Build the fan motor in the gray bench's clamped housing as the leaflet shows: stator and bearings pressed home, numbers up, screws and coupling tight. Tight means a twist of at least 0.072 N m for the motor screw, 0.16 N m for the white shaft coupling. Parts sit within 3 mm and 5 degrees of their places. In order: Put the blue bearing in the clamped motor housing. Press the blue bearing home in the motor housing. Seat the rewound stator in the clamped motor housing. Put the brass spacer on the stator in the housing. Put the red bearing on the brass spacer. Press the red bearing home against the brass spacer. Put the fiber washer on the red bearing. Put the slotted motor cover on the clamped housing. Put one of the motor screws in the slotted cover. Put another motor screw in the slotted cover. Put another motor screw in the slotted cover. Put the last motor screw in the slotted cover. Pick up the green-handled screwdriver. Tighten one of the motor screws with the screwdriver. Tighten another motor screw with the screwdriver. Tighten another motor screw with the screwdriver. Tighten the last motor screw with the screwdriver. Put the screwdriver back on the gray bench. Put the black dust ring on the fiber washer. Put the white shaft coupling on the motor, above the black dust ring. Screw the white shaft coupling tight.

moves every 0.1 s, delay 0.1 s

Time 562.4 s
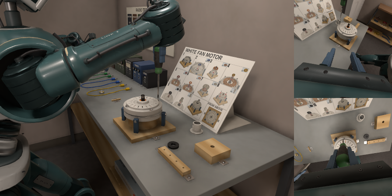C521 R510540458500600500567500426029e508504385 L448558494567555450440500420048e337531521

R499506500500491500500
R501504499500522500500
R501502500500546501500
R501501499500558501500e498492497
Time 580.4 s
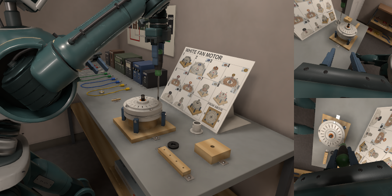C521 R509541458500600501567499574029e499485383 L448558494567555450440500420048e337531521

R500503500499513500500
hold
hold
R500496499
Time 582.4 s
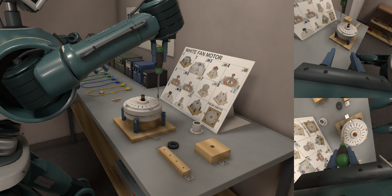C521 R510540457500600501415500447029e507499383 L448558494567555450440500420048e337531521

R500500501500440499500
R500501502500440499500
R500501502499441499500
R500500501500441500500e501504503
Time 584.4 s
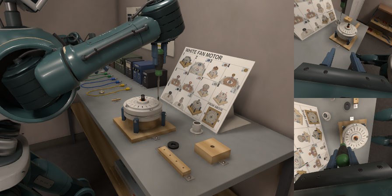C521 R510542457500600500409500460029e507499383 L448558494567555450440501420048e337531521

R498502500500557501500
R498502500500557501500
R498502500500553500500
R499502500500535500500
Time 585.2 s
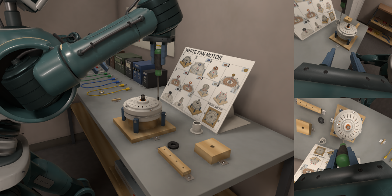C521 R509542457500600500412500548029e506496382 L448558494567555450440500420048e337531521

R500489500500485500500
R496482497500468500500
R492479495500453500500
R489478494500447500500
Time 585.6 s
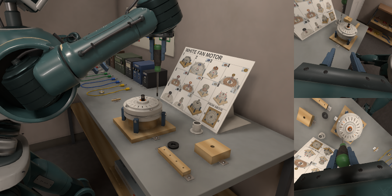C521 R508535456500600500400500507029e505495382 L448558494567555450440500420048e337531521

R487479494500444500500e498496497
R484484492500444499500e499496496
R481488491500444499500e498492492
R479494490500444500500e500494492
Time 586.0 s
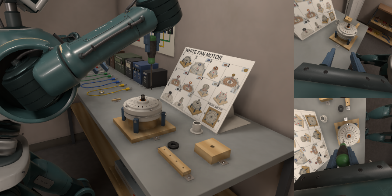C521 R501528452500600501427501431029e505493380 L448558494567555450440500420048e337531521

R478498489499444500500e502499492
R477501489499444500500e501498492
R476501489499444500500e501500494
R476501490500445500500e502502496
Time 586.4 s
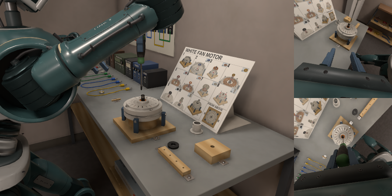C521 R491528448500600500502500400029e505492377 L448558494567555450440500420048e337531521

R477504490500445500500e502501495
R480511491500444500500e504505497
R483516492499445500500e507513500
R487518494499450500500e508518503
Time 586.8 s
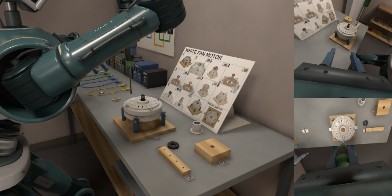C521 R482532444500600501575500433029e507495375 L448558494567555450440500420048e337531521

R490517496500456500500e507517503
R494511498500473500500
R498504499500490500500
hold
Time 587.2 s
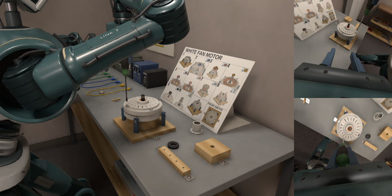C521 R480537443500600500595500470029e509500376 L448558494567555450440500420048e337531521

R500499500
R500500500
R500503499
R499506498
R499507498
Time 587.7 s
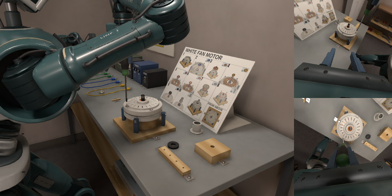C521 R480538443500600500595500470029e510501376 L448558494567555450440500420048e337531521

R500506499
R500506500
R500506500499505500500
R501504500500525500500
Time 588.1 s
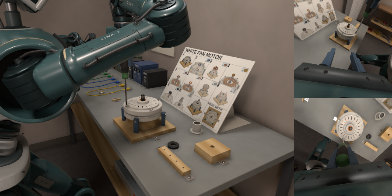C521 R479541442500600500595500469029e510502376 L448558494567555450440500420048e337531521

R501502500500547500500
R502502499500557500500e495485493
R502502499500559500500
R501502498500560500500
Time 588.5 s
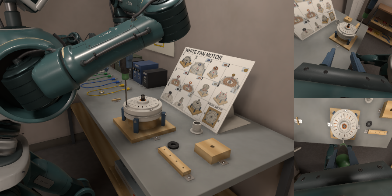C521 R480541442500600500555500417029e508496374 L448558494567555450440500420048e337531521

R501502498500560500500e493484492
R500502497500559500500
R500502497500560500500
R500502498500560500500e489482494
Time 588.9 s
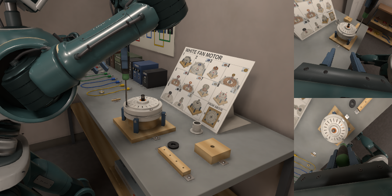C521 R480541441500600500471501404029e505490370 L448558494567555450440500420048e337531521

R500503498500559501500
R499503498499560500500
R498503498499561500500e485480497
R498503499499561500500
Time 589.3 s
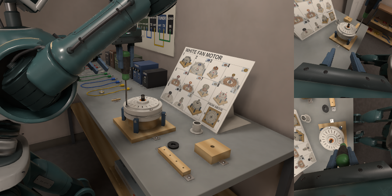C521 R480541441500600501408500462029e500482368 L448558494567555450440500420048e337531521

R498503499499559500500
R498503499499560500500e482480500
R498503499499560500500
R498503500499560500500
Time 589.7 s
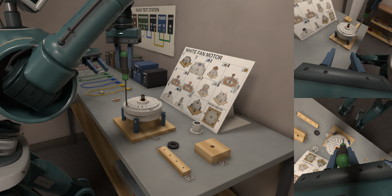C521 R479541441500600501417500556029e492474368 L448558494567555450440500420048e337531521

R499503500499560500500e476481503
R499504500499560500500
R499504500499560500500
R500504501499560500500e484490506
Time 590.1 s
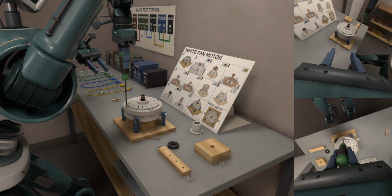C521 R478541441500600501480499598029e482466368 L448558494567555450440500420048e337531521

R500504501499555500500e495497505
R500504500499535500500e500500503
R500504499499514500500e500500502
hold
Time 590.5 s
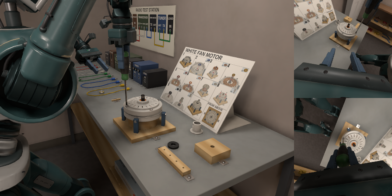C521 R478541442500600501543499590029e481465369 L448558494567555450440501420048e337531521

hold
R501497499
R501491499499496501500
R501491498499476500500
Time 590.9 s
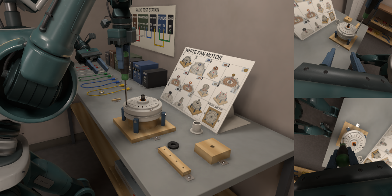C521 R478540442500600500542500591029e481465369 L448558494567555450440500420048e337531521

R500496498500453500500
R500500499500442500500
R501500499500441500500e522517499
R500500499500441500500
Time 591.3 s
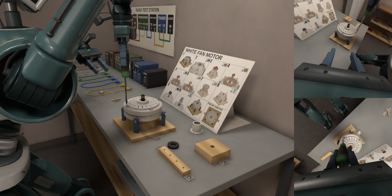C521 R479538441500600500477500597029e490472368 L448558494567555450440500420048e337531521

R500500499500440500500
R501501500500441500500e518519501
R502501500500441500500
R502500500500441500500
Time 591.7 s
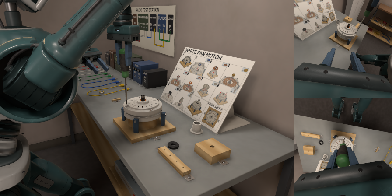C521 R479539441500600500410500544029e498480368 L448558494567555450440500420048e337531521

R502500500500441500500e514518503
R501501501500441500500
R501500501500441500500
R501500502499440500500e510516506
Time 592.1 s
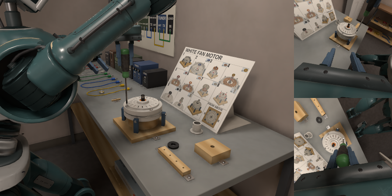C521 R480539441500600501408500460029e504488370 L448558494567555450440500420048e337531521

R501501502499440500500
R500501502500441500500
R500500501500440500500
R499500501500440500500e506514507
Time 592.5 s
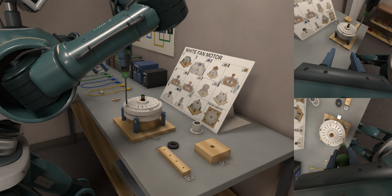C521 R480539441500600500473500404029e508496373 L448558494567555450440500420048e337531521

R499501502500440500500
R499500502500440500500
R499500501500441500500e502507505
R498501501500440499500e500501502
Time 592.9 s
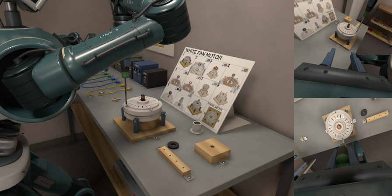C521 R480539442500600500557500418029e510501375 L448558494567555450440500420048e337531521

R498501500500444499500
R499504500499464500500
R500506500500491500500
R501504500500523500500e498494496
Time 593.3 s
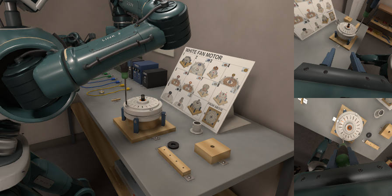C521 R479541442500600500595500468029e511504376 L448558494567555450440500420048e337531521

R501502499500547500500e496487494
R501501499500558500500
R501501499500558500500
R501501499500560501500e494484493
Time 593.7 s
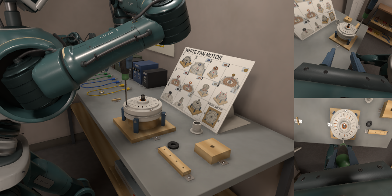C521 R480541442500600500555500416029e509498374 L448558494567555450440500420048e337531521

R501501498500560501500
R500501498500559500500
R500501498500559500500e491483494
R500501498500560500500
